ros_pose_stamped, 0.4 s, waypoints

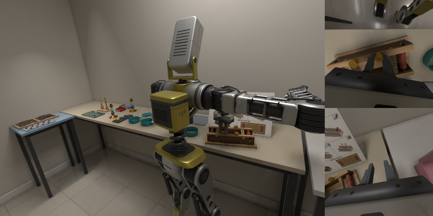R 439 -396 219, 70 12 -70, 18 -98 0, 29. L 283 -86 93, 0 0 -100, 0 100 0, 22. Base. Camera -583 -589 592, 59 74 -31, 75 -65 -11
right_pose: {position: {x: 0.4393, y: -0.3963, z: 0.2186}, orientation: {x: -0.919, y: -0.083, z: -0.384, w: 0.033}}
right_gripper: {position: 0.0287}
left_pose: {position: {x: 0.2835, y: -0.0857, z: 0.0930}, orientation: {x: 0.001, y: -1.000, z: -0.002, w: 0.002}}
left_gripper: {position: 0.0224}
base: {forward: 0.0000, left: 0.0000, turn_left: 0.000}

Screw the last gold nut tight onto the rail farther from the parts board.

right_pose: {position: {x: 0.4392, y: -0.3962, z: 0.2184}, orientation: {x: -0.919, y: -0.083, z: -0.384, w: 0.033}}
left_pose: {position: {x: 0.2825, y: -0.0853, z: 0.0930}, orientation: {x: -0.450, y: -0.893, z: -0.003, w: 0.001}}
left_gripper: {position: 0.0143}
base: {forward: -0.0002, left: 0.0000, turn_left: 0.000}
